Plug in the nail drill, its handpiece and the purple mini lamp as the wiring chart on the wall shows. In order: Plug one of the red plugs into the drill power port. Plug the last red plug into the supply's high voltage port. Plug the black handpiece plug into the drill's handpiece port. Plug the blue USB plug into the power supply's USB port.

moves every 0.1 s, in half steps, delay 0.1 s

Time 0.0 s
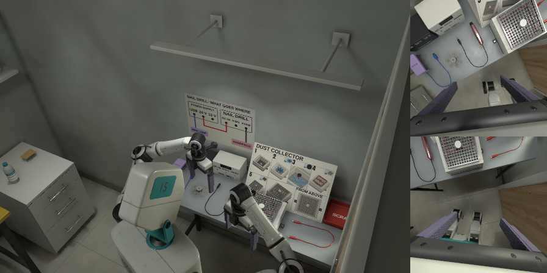C540 R514808458500600500564500424128e550774401 L474815539500600500564500423128e407778554

hold
B502500504
B507500515
B515500530
L500502503 B522501545
L499502504 B528502556
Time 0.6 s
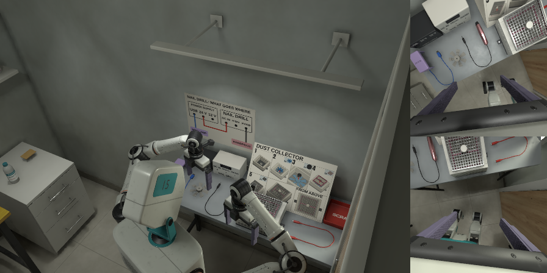C540 R515808466500600500569500428128e553774409 L470815545500600500569500428128e403778555

R499500504 B531502564
B533502569
B534502571
L499500499 B534502569
B531502564
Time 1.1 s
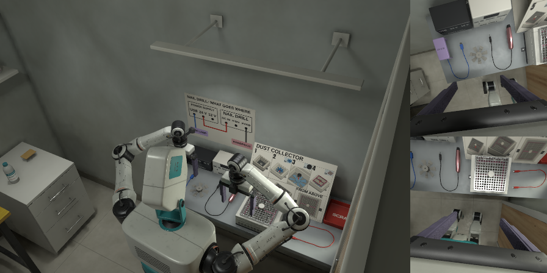C540 R513808500500600500585500447128e565774453 L449815565500600500585500447128e383778558

B527502555
B521501544
R500500497 B514500530
L503498500 B507500516
R501500496 L504498498
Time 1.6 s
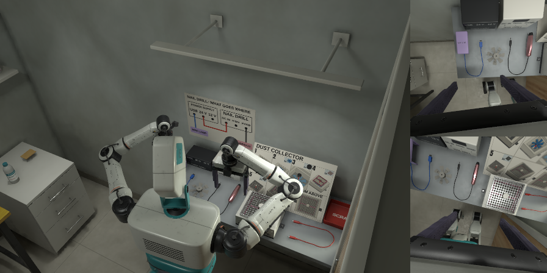C540 R508808522500600500593500462128e566774488 L434815575500600500592500462128e368778556

hold
hold
hold
R500500500500502500460 L496500502
R506502497500508500460e507488487 L482500508e483494492
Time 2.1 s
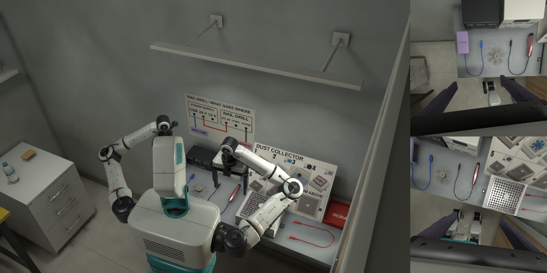C540 R507808522500600500593500463128e566774489 L434815575500600500593500463128e367778556

R513502495500518500460e515476473 L462500514e467486483
R521502492501532501500e523470458 L444498522e452482475
R529506489500544503460e528464444 L430500528e445480468
R538508486502558504460e530458427 L418500532e441480461
R546508483500570506460e530472424 L412500535e445488462
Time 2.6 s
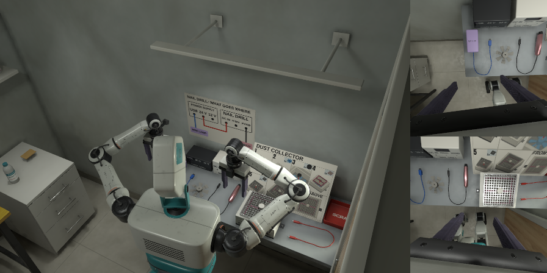C540 R512809520499600500582501442088e570768480 L422815579500600500593500463128e358775551

R550510481500576506460e529496434 L419498531e457500470
R552512483499578504460e528508441 L433500528
R552512483497578506465 L450500521
R550512481497578506500 L462500514
R550514481497578506500 L480500506
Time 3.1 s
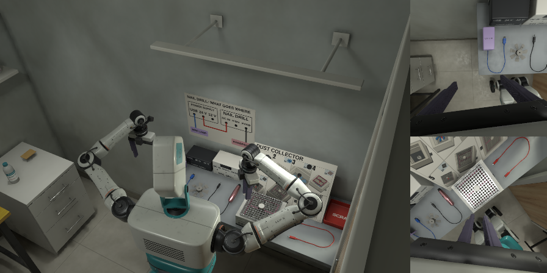C540 R525812515495600502524503403025e578766462 L402815587500600500593500462128e347774544

R550514481496578504500
R550514481495578506500
R549514483495578506500e511514447
R548516482495578506500e508514447
R546516483495578506500e507518452
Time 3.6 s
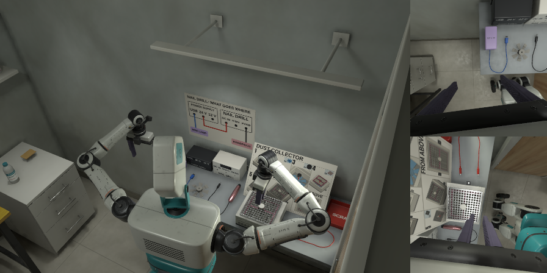C540 R540816510491599504445498416025e583771447 L400815588500600500593500463128e346775543

R548518484493580507500
R548518484493580507500
R546520483490578507500
R545520482490576507500
R545520484490578507500
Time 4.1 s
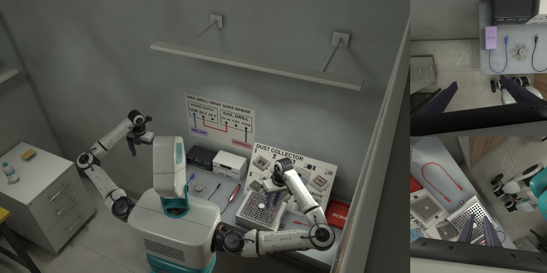C540 R553821505486599505404488477025e584777435 L400815588500600500593500463128e346775543

R545522484490578507500
R543524483490578507500
R542526485489578509500
R541526486488578507500
R539528485486576509500
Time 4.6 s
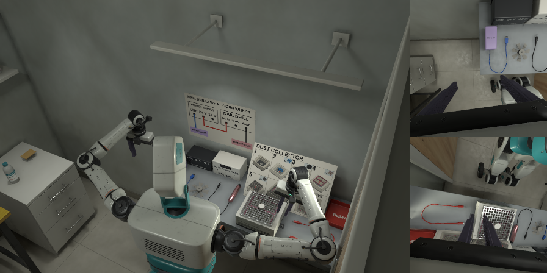C540 R565828501483598507415481549025e584783425 L400815588500600500593500463128e346775543

R538530486486576509500
R536534488486578509500
R532538489486578509500
R529542489486576509500
R525546491486574509500
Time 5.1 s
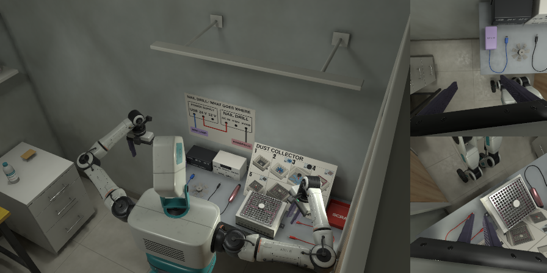C540 R573836498479598508465485593025e582787419 L400815588500600500593500463128e346775543

R521550492486572509500
R513550495486562509500
R506546497488550507500
R501538501493536504500
R499528501496524502500
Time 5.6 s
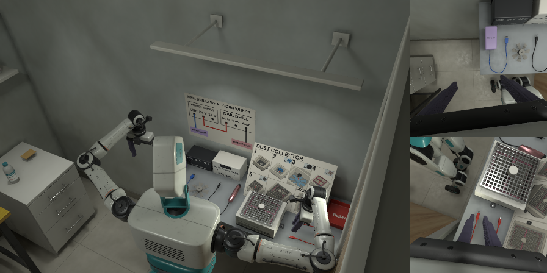C540 R578850496476597509530499595025e581789416 L400815588500600500593500463128e346775543

R497514500499512501500
hold
R500500500500500500500
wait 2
R501514501
R501532501
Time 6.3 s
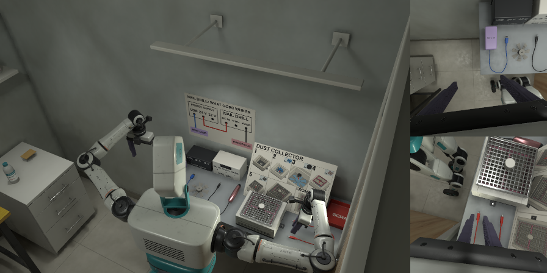C540 R578853496476597510538500593025e581789415 L400815588500600500593500463128e346775543

R501546499
R504550498
R503550500
R501546501
R500534500
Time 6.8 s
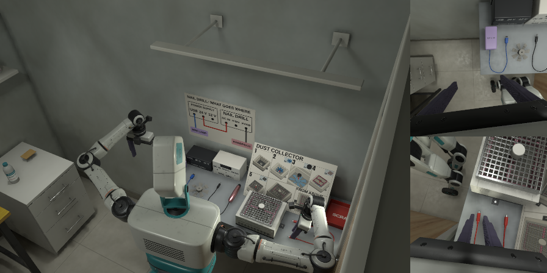C540 R579863496476597510537500593025e582790416 L400815588500600500593500463128e346775543

R501524499
R500512500
hold
hold
R501500499500500500475
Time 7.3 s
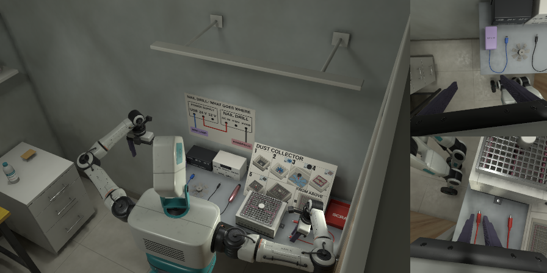C540 R578870496476597510537500593025e582790417 L400815588500600500593500463128e346775543

hold
R500500500
hold
hold
hold
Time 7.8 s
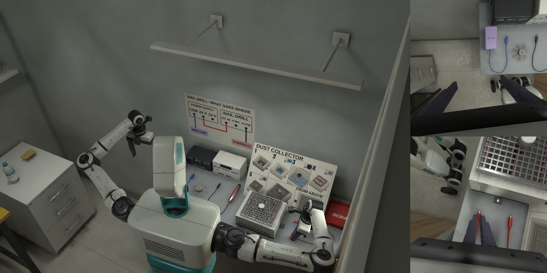C540 R579870496476597510537500593011e582790417 L400815588500600500593500463128e346775543

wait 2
R500488500
R500474500500498500500
R500454503501496499500
R499432507506492497500
R498406517510486493500
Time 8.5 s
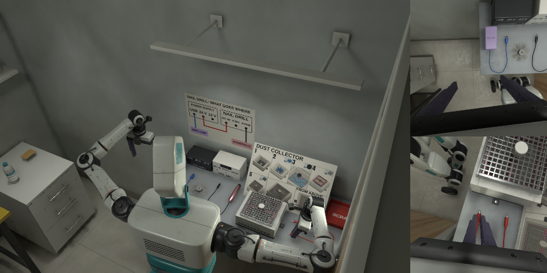C540 R579863497476597510535499594011e581790416 L400815588500600500593500463128e346775543

R498388526512478490500
R494380536518470484500
R492380544522464479500
R492382544525456474500
R494384544526450469500
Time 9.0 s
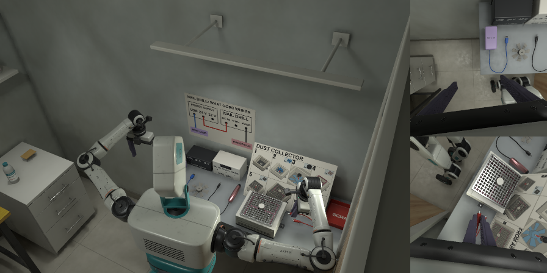C540 R577835504485597520513482597011e582788418 L400815588500600500593500463128e346775543

R496386540527448465500
R495390534526448461500e501476517
R501394525523448458500
R508394518521448457500
R512394508520450458500
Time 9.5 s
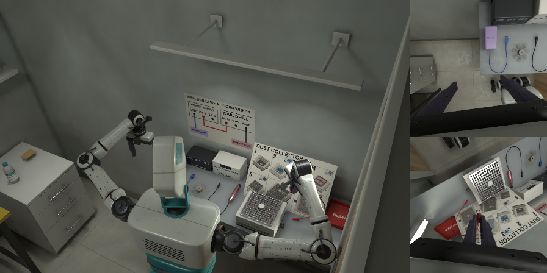C540 R577804514504592540457465583011e583782424 L400815588500600500593500463128e346775543

R516392501518452457500
R516394501517452458500
R510396504514452459500
R505398510514452459500
R496400519516454457500e498472514
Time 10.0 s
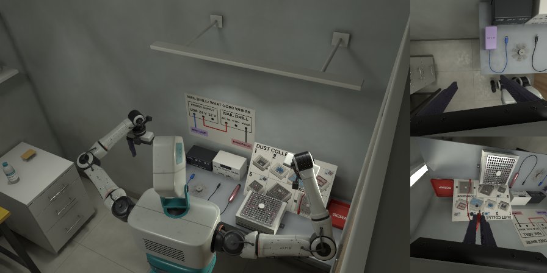C540 R580772515515578561411484543011e583777426 L400815588500600500593500463128e346775543

R487410526516456457500e496472513
R478424535516458457500
R469446545514460456500
R459462552514462456500
R448478558513464457500
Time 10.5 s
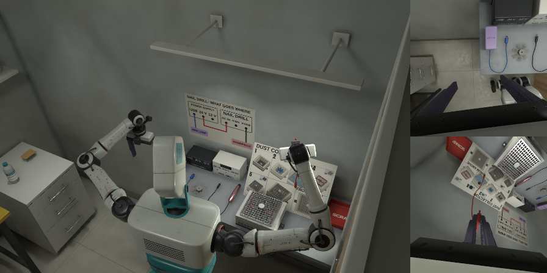C540 R574752524516562576402520504011e582770432 L400815588500600500593500463128e346775543

R437490564507466460500
R426496573503470465500
R415496579500474470500
R406494579495476476500e480452574
R399494581491478480500e469444583
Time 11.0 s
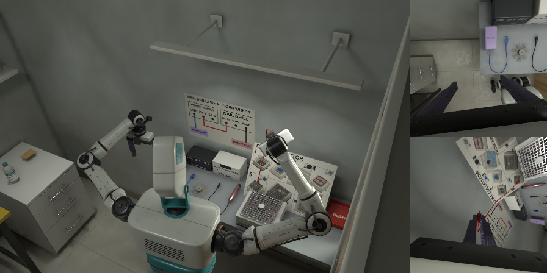C540 R555749544513555583417552479011e581765443 L400815588500600500593500463128e346775543

R398494582490480485500e458446592
R397496584488480489500e449450595
R397496584488478489500e439454594
R395496583488478489500e429460590
R395502585488478489500e423468585
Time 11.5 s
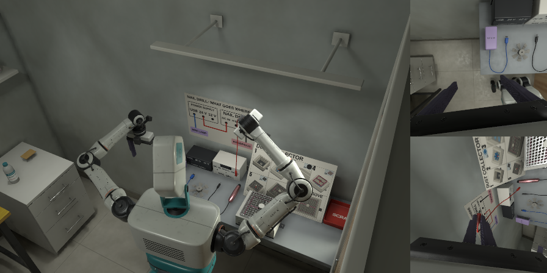C540 R526748567504564577431558456011e568750469 L400815588500600500593500463128e346775543

R397508584490476490500
R402518581491472492500
R411530578494470492500
R419542575494468492500
R427550569496464493500
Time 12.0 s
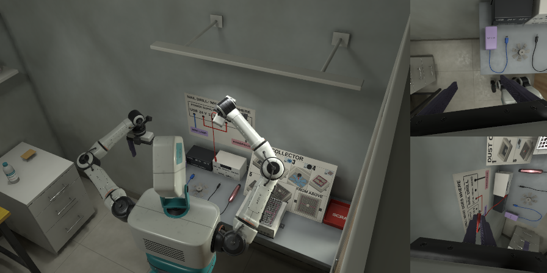C540 R499753589492571569451558435011e546745491 L400815588500600500593500463128e346775543

R434554562497462494500
R444554554498462496500
R452554548500462494500
R460556542503460494500
R469556536503460491500
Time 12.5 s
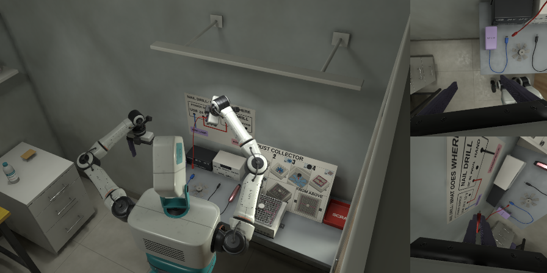C540 R483768604473575561481557420011e533753504 L400815588500600500593500463128e346775543

R475554526501462487500
R476554508501464482500
R477556489501462476500
R474558470499462472500 L500500500
R460558452496462469500
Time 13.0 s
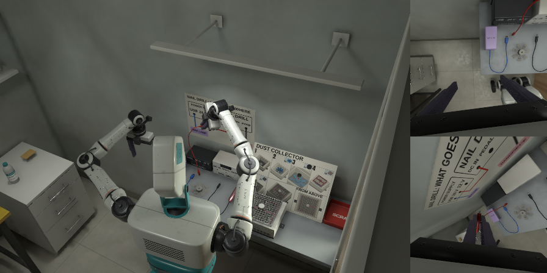C540 R477782607465579550516558420011e525761510 L400815588500600500593500463128e346775543

R450564434496460466500
R445570424495458465500
R452578425492460468500
R460586429491460469500
R471596434489464471500
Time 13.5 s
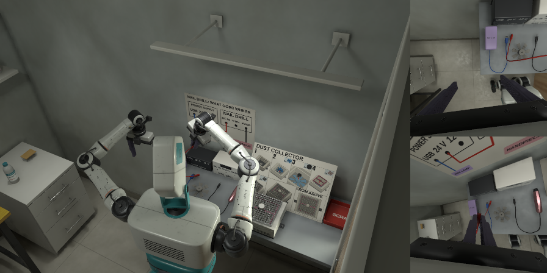C540 R463803588476591534564541435011e526764511 L400815588500600500593500463128e346775543

R481600441491468475500
R491602445492474476500
R498602452492482479500
R507604466495490482500
R519604485497494483500
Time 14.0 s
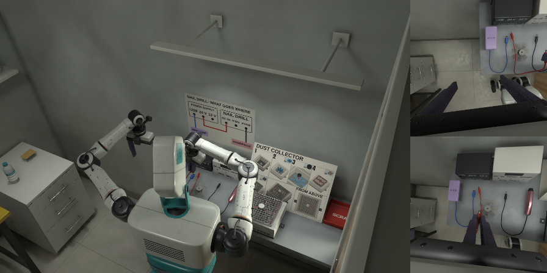C540 R460830574491597523585519451011e526772514 L400815588500600500593500463128e346775543

R533598509498498484500
R542588528500502486500
R551574548500502486500
R559558560501502487500
R560542565502500489500
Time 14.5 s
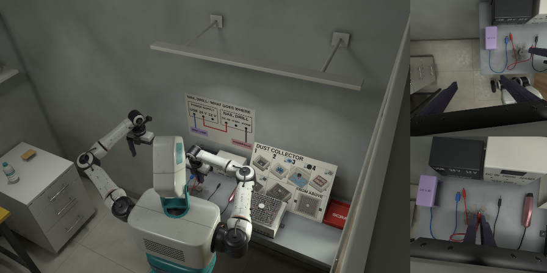C540 R470854580505598521587506452011e524783516 L400815588500600500593500463128e346775543

R559530563501500490500
R550520552501502493500
R540512543503502494500
R528508529
R516504518
